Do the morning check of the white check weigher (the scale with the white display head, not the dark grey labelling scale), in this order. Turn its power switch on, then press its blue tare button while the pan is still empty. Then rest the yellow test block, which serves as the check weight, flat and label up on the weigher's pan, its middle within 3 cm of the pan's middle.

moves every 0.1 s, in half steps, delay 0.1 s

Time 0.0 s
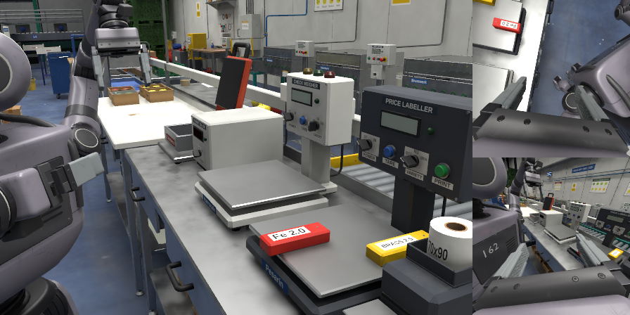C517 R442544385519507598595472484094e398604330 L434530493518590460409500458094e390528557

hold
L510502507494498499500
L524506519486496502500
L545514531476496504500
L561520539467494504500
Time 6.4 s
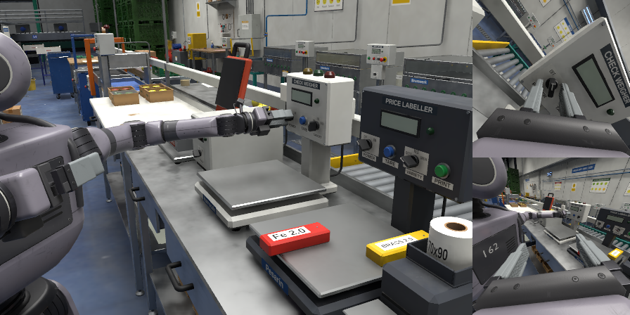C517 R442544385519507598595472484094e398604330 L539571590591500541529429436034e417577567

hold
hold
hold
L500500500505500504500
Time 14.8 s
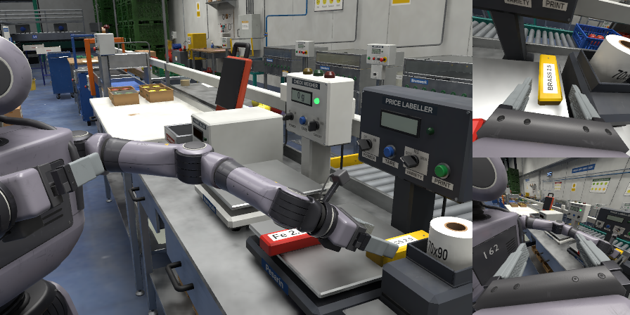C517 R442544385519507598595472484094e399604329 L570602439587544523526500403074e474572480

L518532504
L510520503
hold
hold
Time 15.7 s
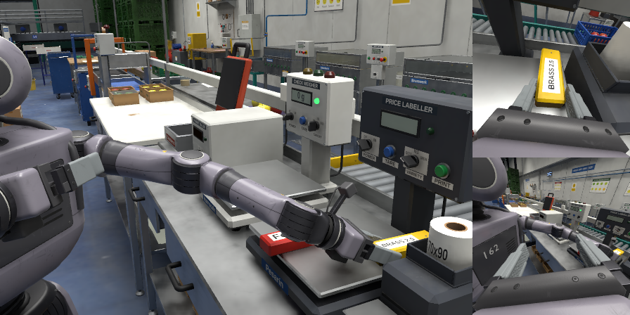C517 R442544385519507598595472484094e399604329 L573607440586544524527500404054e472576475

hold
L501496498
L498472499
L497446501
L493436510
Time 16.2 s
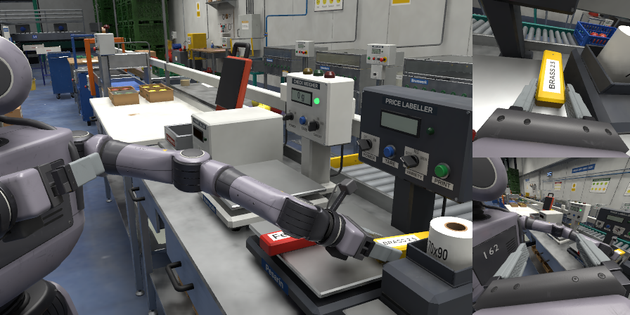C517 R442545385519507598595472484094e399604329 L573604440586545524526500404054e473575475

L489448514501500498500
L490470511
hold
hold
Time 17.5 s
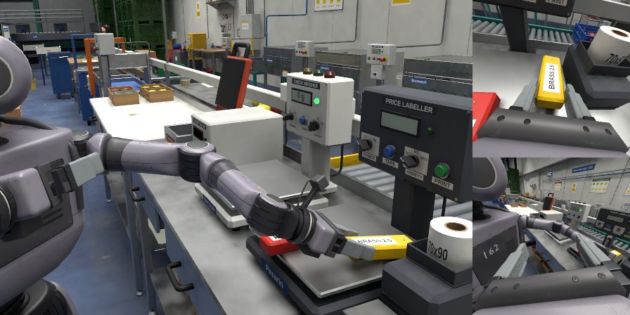C517 R442544385519507598595472484094e399604330 L557603435587544524527500404054e475573485

L473518487
L479512492499500502518
L487508496
L496504498500500500500
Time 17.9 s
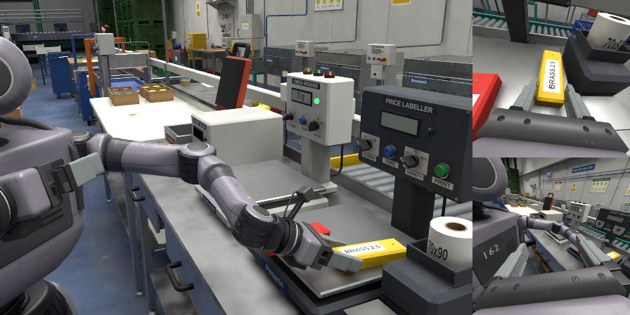C517 R442544385519507598595472484094e399604329 L552607433587544524526500404054e475574485

L500500500
hold
hold
hold
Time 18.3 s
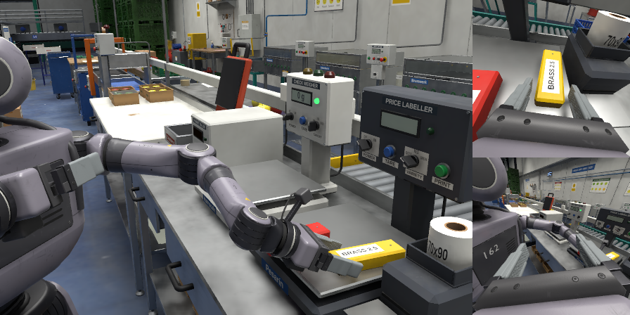C517 R442544385519507598595472484094e399604329 L552607433587544524526500404072e475574485

hold
L512500503500500504500
L522502509497498510500
L531502510495498515500
L534504512494498517500
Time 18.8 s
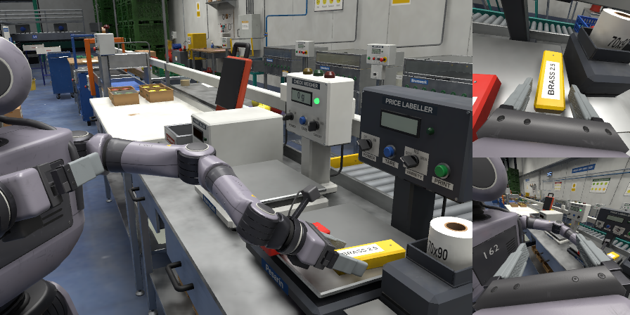C517 R442544385519507598595472484094e399604329 L555607434584548524527500404072e475574484

L534502512496498518500
L532504511497498516500
L526502510496498513500
L519502507497498510500
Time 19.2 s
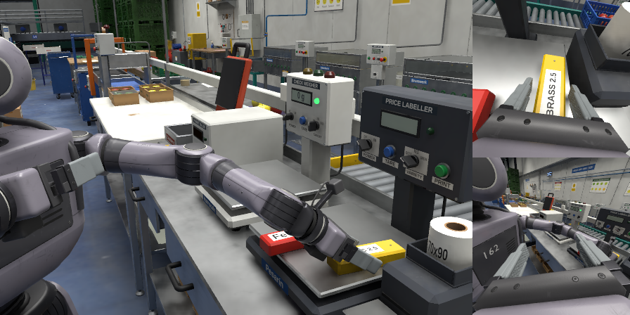C517 R442544385519507598595472484094e399604329 L562608436577559523529500404072e474573480

L511500505
Le497492496
hold
L500500500500500500468
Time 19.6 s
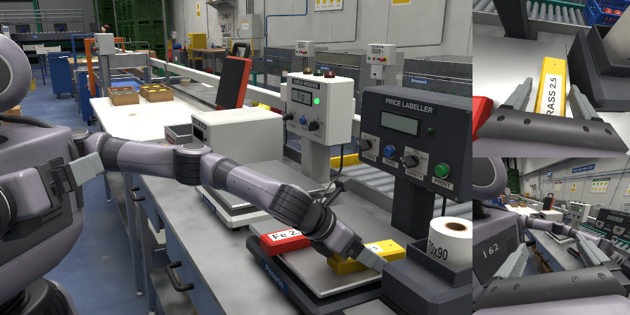C517 R442544385519507598595472484094e399604330 L564607437575562523529500404072e473572477

hold
hold
hold
hold
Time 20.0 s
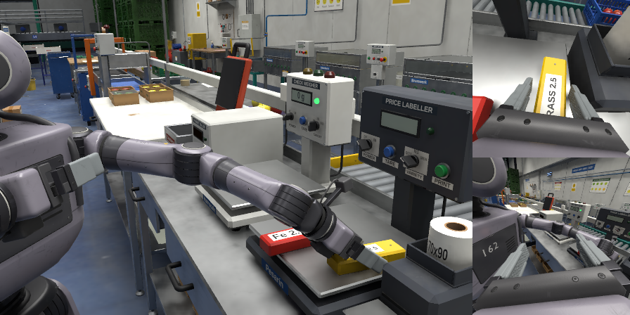C517 R442544385519507598595472484094e398604330 L564608437575562523529501404061e473572477

hold
L500496500
L499472502
L496446503
L491436509
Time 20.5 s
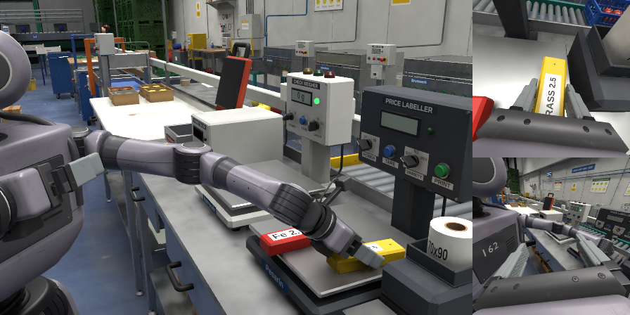C517 R442545385519507598595472484094e398604330 L564606437575562523529501404054e473571478

L487448514
L492470512
hold
hold
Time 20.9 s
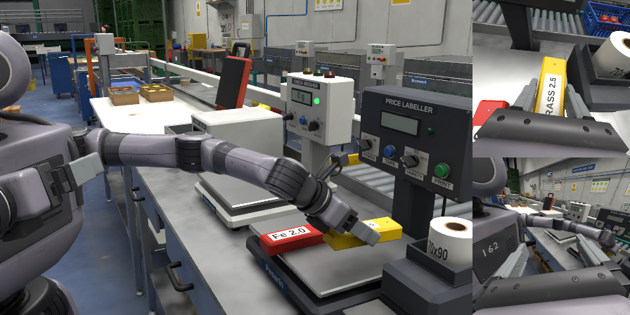C517 R442544385519507598595472484094e398604330 L562596440575562523529500404054e474566482

hold
L490500526
L478498554
L470498583498498499500
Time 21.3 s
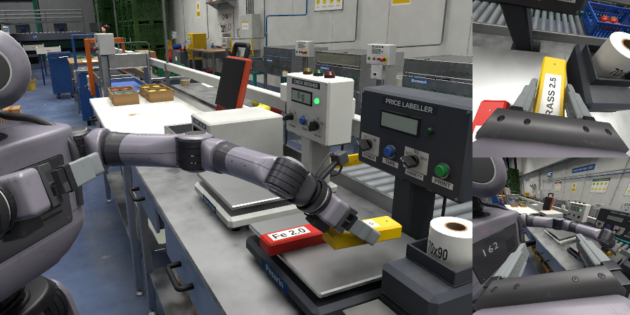C517 R442544385519507598595472484094e398604330 L561596441575562523529501404054e475566485

Re501500498 L465496594498496499500e499496611
L462496601500496500500
L461496603502496501500
L460498605500496500500
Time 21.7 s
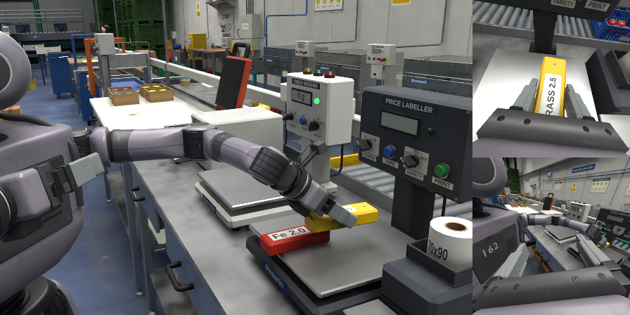C517 R442545385519507598595472484094e398604330 L554595459575561524530500405054e475566507

L460498605500496500500
L460498605499496502500
L461496603499496502500
L461496603500496500500
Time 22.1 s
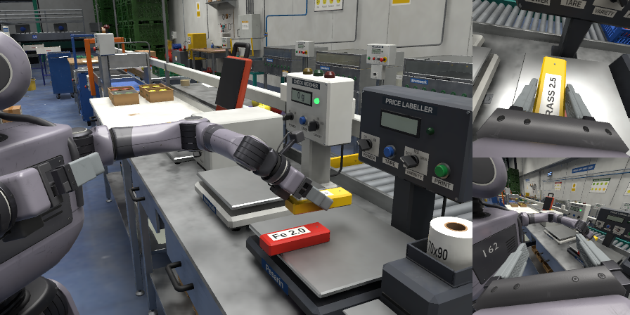C517 R442544385519507598595472484094e398604330 L544595483574562526533500406054e465567533

L461498603502496501500
L461498603502496501500
L461496603500496500500
L459496602500496500500
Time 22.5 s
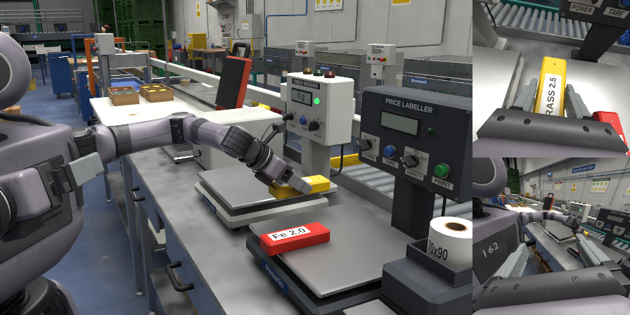C517 R442544385519507598595472484094e398604330 L536595505573562528535500407054e452567550

L459498602500496500500
L462498601
L461496603500496500500
L461496603
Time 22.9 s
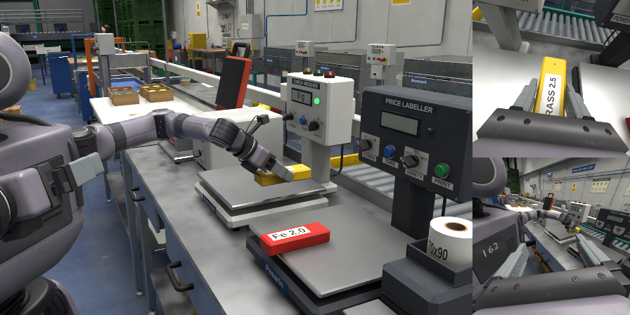C517 R442544385519507598595472484094e398604330 L529595524573562529537500407054e439567559

L462498601502496501500e415504537
L461504599502496501500e419506529
L463512593e424506523
L469528576501498498500e437502516
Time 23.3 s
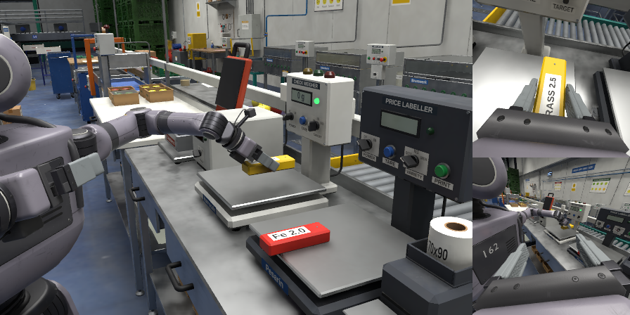C517 R442545385519507598595472484094e398604329 L520595545572562531540500408054e421567567

L476546557e453500510
L484554537500498500500e471498506
L491548522e485500504
L496536509e497500501
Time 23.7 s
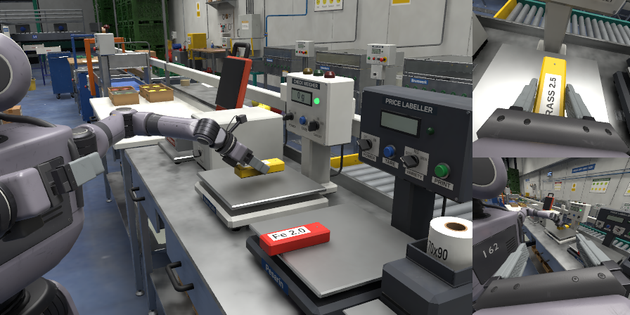C517 R442544385519507598595472484094e398604329 L515603558572561532541500409054e410567569

L498524504e500500500
Le502500501
hold
hold
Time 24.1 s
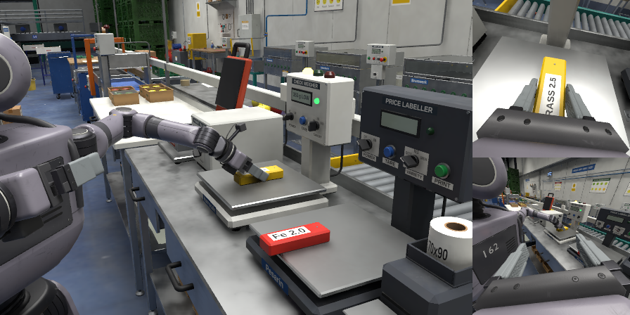C517 R442544385519507598595472484094e398604329 L515609559572562532541500409054e409567569

hold
L500502500500500500512
hold
hold
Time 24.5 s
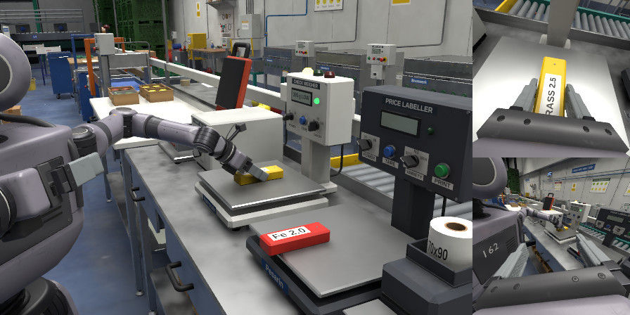C517 R442544385519507598595472484094e398604329 L515609559572562532541500409054e409567569

hold
L500500500
hold
L495488497499500502514
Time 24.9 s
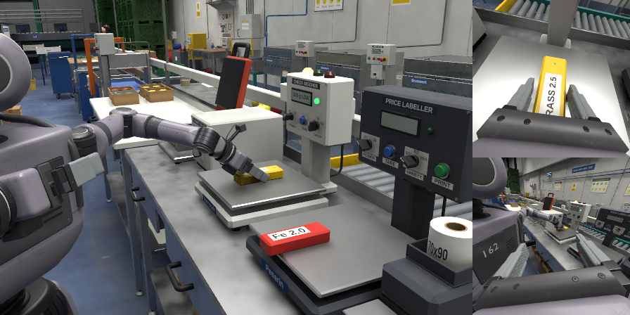C517 R442544385519507598595472484094e398604329 L515609559572562532541500409066e409567569

L487464494497500505500
L478438489496500509510
L469420487494500513500
L464412482493500514503e500506500
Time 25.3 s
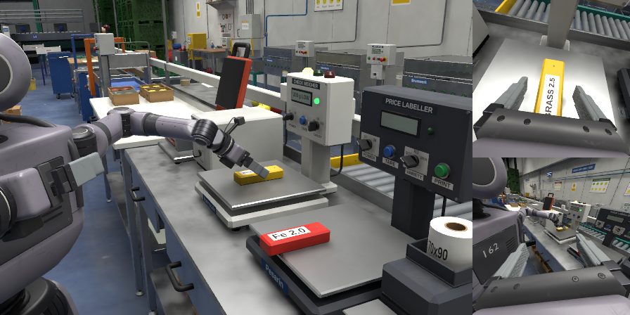C517 R442544385519507598595472484094e398604329 L512602558570565531541500409090e408567569

L464412482493500514500
L468424484494500513500
L475442488497500510500
L484464492499500506500
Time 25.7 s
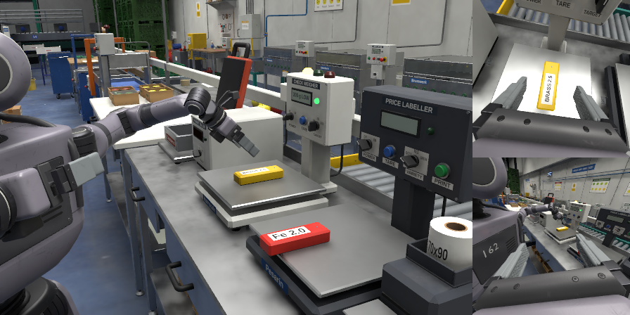C517 R442544385519507598595472484094e398604329 L504585554563572528541500409093e409568569

L495486497498500504500
hold
L502500501
hold
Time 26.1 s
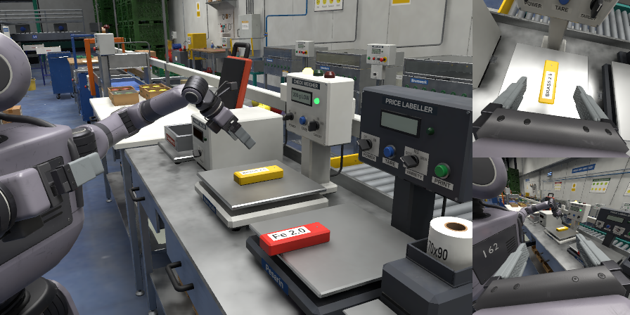C517 R442544385519507598595472484094e398604329 L502580553561575527541500409093e410567569

hold
hold
hold
hold
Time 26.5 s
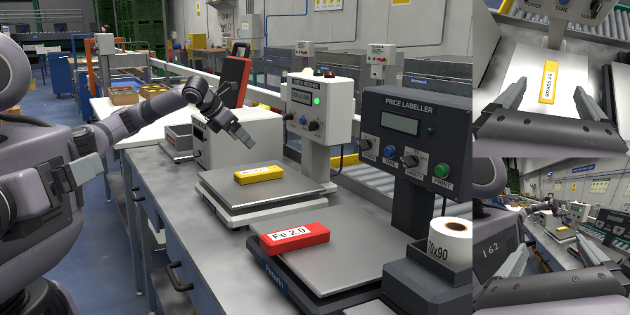C517 R442544385519507598595472484094e398604329 L502580553561575527541500409093e410567569

hold
hold
hold
hold
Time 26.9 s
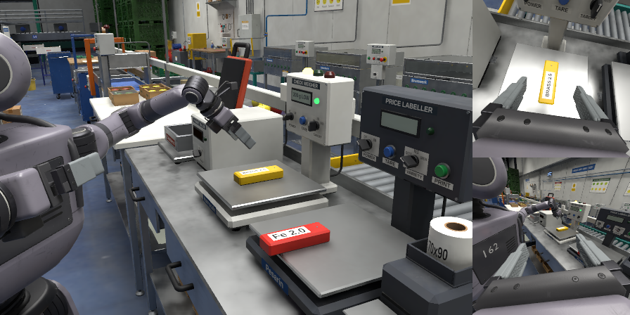C517 R442544385519507598595472484094e398604329 L503580553561575527541500409093e410567569

done
